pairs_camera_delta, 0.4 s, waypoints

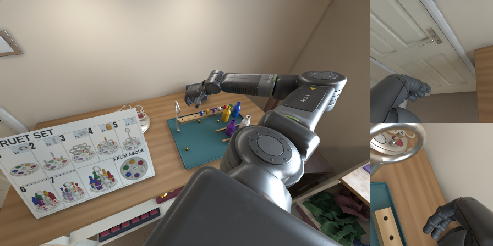R 45 -99 756, 9 51 85, -81 -46 36, 26, tips 15 26 125, 24 67 126, 7 67 125, -10 40 66, -21 39 60. L -582 31 149, -2 68 73, 81 44 -39, 96, tips 15 12 123, 21 -106 124, 4 -106 125, -13 -107 122, -28 -104 102. Base. Head -54 46. Camera 603, 2 -68 -73

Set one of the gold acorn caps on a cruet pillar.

R: position x=+116 y=+21 z=-6 rotation rx=+2.7 ry=-3.0 rz=-7.8 grip=-1 thumb thumb_x=+0 thumb_y=+0 thumb_z=+0 index index_x=+0 index_y=+0 index_z=-1 middle middle_x=+0 middle_y=+0 middle_z=+0 ring ring_x=+0 ring_y=+0 ring_z=+0 little little_x=-1 little_y=+0 little_z=+0 | L: position x=+0 y=+1 z=+0 rotation rx=+0.0 ry=-0.1 rz=+0.0 | base forward=+0 left=+0 turn_left=+0.0
